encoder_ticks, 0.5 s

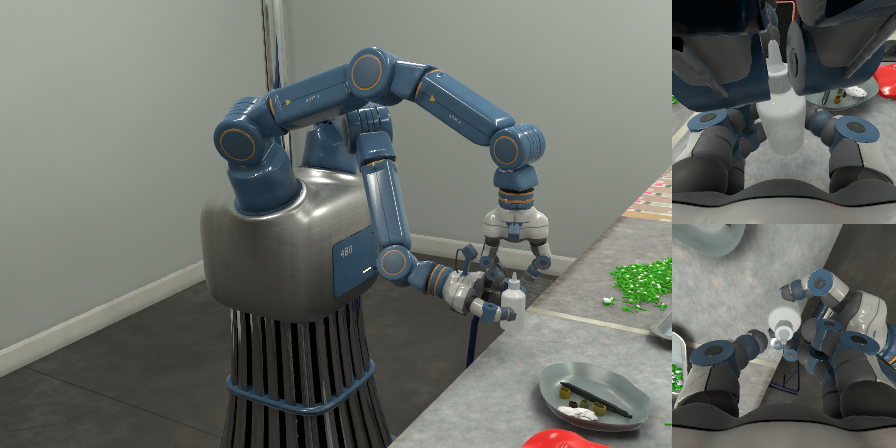R joints -16 67 -42 55 20 65 152, 632 -198 911, 0 0 -100, -96 -28 0, 30, tips 0 -27 116, 15 26 117, -15 25 117. L joints -47 99 -16 59 65 -56 57, 625 -204 842, 98 7 -21, 7 -100 0, 33, tips 0 28 115, 14 -27 117, -17 -27 116. Torso joints 178. Camera 1094 -1429 1403, -54 79 -30, 83 55 -4
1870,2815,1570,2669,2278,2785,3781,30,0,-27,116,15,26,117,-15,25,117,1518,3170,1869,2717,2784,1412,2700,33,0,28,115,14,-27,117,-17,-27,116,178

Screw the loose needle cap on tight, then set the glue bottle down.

1858,2732,1552,2723,2258,2812,3747,31,0,-27,116,15,26,117,-15,26,117,1549,3260,1873,2609,2784,1412,2682,18,0,7,103,15,-10,109,-17,-10,109,178
